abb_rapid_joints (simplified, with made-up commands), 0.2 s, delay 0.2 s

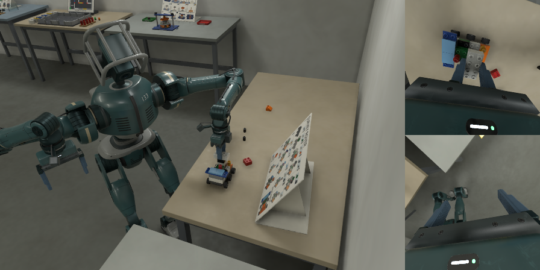R joints 140 69 -109 104 -66 112 -143, 368 -362 306, 0 0 -100, 0 -100 0, 110. L joints 102 56 -98 112 97 -88 -93, 423 234 127, 1 -1 -100, -51 86 -1, 30. Torso joints 305. Base. Camera 1295 -411 996, -69 44 -58, 58 81 -7
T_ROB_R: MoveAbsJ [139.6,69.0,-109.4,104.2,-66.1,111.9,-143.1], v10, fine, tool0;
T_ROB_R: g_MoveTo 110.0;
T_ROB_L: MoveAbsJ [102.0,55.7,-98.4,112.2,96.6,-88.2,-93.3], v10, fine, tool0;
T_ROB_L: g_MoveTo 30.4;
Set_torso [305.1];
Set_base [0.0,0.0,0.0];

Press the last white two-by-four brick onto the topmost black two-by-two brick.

T_ROB_R: MoveAbsJ [139.6,68.9,-109.3,104.0,-66.0,112.0,-143.1], v10, fine, tool0;
T_ROB_L: MoveAbsJ [101.9,55.7,-98.3,112.3,96.7,-88.4,-93.2], v10, fine, tool0;
T_ROB_L: g_MoveTo 1.2;
Set_torso [304.2];
Set_base [0.1,0.0,0.0];
